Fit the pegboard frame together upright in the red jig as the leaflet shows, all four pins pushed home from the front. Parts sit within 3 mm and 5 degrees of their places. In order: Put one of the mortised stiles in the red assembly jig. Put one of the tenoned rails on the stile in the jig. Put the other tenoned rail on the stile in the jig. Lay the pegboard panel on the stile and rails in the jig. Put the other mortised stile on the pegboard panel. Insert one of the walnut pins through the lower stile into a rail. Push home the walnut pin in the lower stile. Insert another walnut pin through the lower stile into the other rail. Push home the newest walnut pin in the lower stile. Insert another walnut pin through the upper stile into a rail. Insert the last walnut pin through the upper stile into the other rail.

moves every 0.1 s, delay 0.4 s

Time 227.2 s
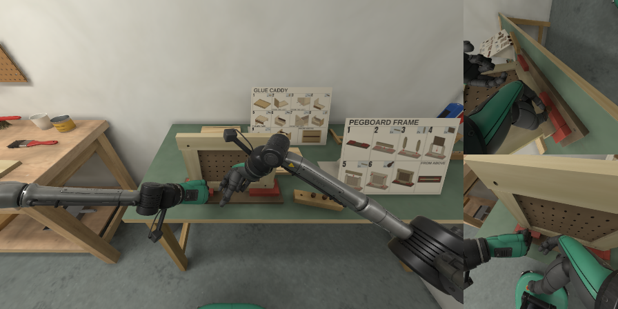C541 R493603322446574459497547588067t515506624i524588626m507588626r490540566l479539560e589581275 L468625341487567573402483498000t515464624i516445625m507457568r490459561l478460555e387542277 E500539

L500501502t502494498i501505499m500499498r500499498l501500499
L500501505
L499501509
L499501512r500500499l500499499
L499502511t500496499i500503498
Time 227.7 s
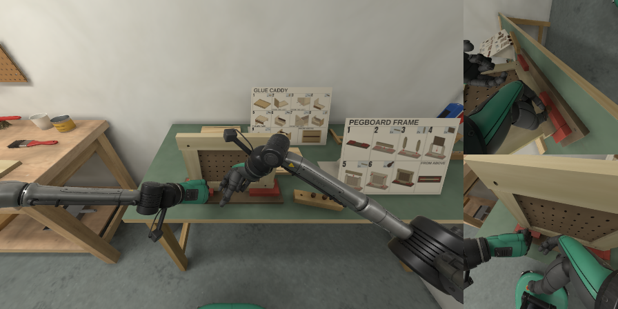C541 R493603322446574459497547588067t515506624i524588626m507588626r490540566l479539560e589581275 L468625341487567573402483498000t515463623i516445625m507456567r490458560l478460554e387542277 E500539

L500499507t499496499i500504498m500500499r500500499
Lt499503502i500498502m499501508r500502508l501502507
Lt500500502i500499502r500502508
Lt500499501i500502501
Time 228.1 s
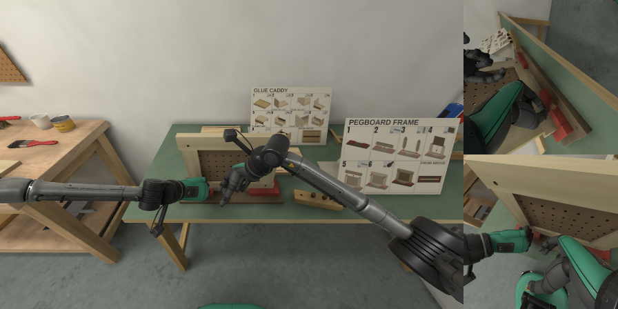C541 R493603322446574459497547588067t515506624i524588626m507588626r490540566l479539560e589581275 L468625344487567573402482498000t516460623i517448624m507456566r490458558l478459553e388542278 E500539

Lt500495500
Lt500496499i500505499
Lt501492497i502509497m501500498r500500498l500500498
Lt500495498i501507498m501500497
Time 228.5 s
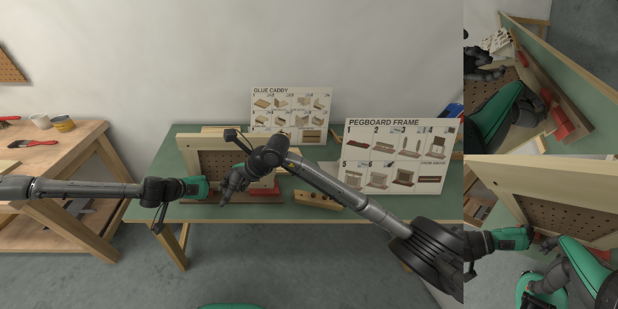C541 R493603322446574459497547588067t515506624i524588626m507588626r490540566l479539560e589581275 L468625345487567573402483498000t515461625i517447626m506457574r490460566l479461560e388541279 E500539

L500499499t500497499i500502499r500500498
L500497499t500504500i499492501m500500501r500499500
L500491498500501500500t500512500i498484501m500500503r500500502l500500501
L500483495t500512499i498484500l500500502
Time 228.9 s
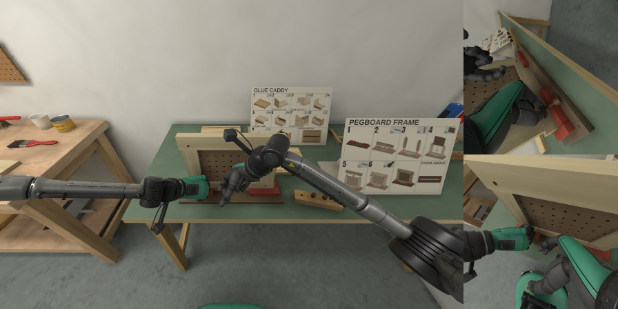C541 R493603322446574459497547588067t515506624i524588626m507588626r490540566l479539560e589581275 L468625345487567573402483498000t515461625i517450625m506457572r490460565l479461558e388541278 E500539

L499481487501505497500t500509500i499488499
L497485478503511493500
L496490472504515491500
L496491470505515490500
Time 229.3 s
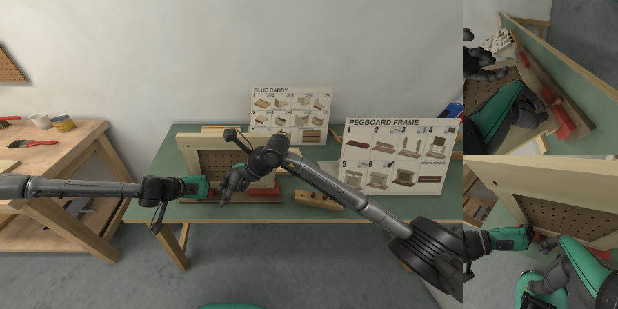C541 R493603322446574459497547588067t515506624i524588626m507588626r490540566l479539560e589581275 L468622344488567573402483499007t515470624i515439626m507457574r490460566l479461559e387539277 E500539

L498492471506513489500
L498494474506511489500
L498496478506509490500
L499497484506507491500
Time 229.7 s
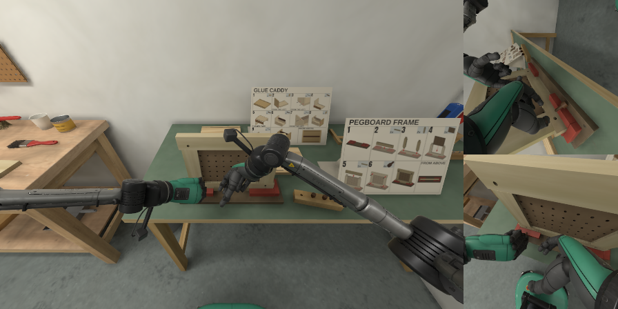C541 R493603322446574459497547588067t515506624i524588626m507588626r490540566l479539560e589581275 L468616334508563577402493516014t515474625i515433626m507456574r490460566l479461560e379540265 E500539

L497499488506504493500
L497500490505503494500
L498500490506503494500
L499502490509502492500
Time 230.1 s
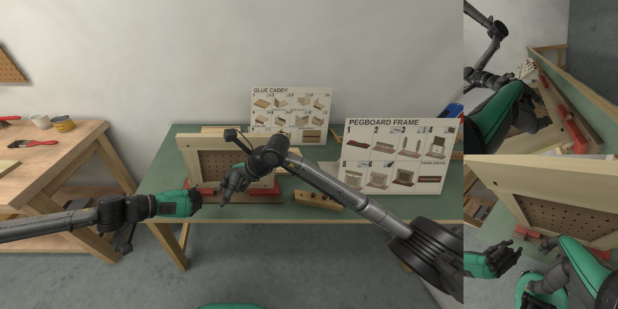C541 R493603322446574459497547588067t515506624i524588626m507588626r490540566l479539560e589581275 L468614325527554580404505529014t515474625i515433626m507456574r490460566l479461560e374547250 E500539

L498507492512500490500
L498512498515497491500
L499517506517494494500
L499522513517492498500
